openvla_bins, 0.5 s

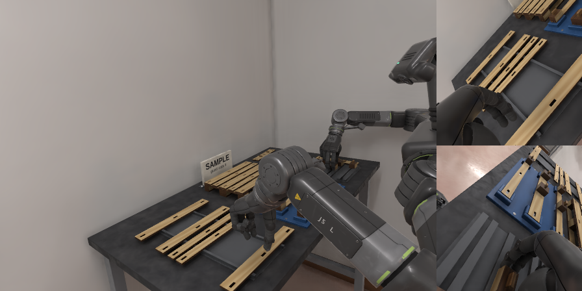R 516 91 1283, 8 96 27, -65 26 -71, 31, tips 15 23 124, 24 69 126, 6 69 126, -10 40 60, -21 40 55. L 88 205 633, 8 96 27, 53 19 -83, 41, tips 15 -19 125, 24 -75 126, 6 -75 126, -10 -40 66, -21 -39 60. Base. Camera 502, -8 -96 -27

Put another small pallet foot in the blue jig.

122 109 116 128 128 128 43 128 128 128 128 128 128 128 128 128 128 129 126 127 129 126 128 128 128 128 128 128 110 128 128 128 128 128 128 128 128 128 128 128 128 128 128 128 128 128 128
